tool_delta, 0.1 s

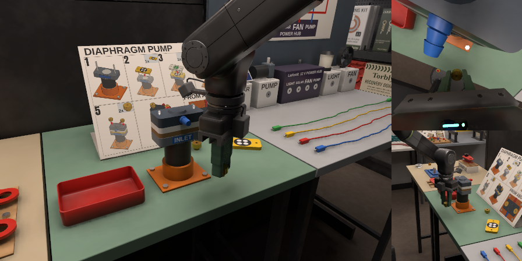R 55 275 456, 0 100 0, 51 0 86, 26. Camera 340, 0 40 92, 100 -1 0

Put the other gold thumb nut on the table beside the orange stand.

R500501505501500501474
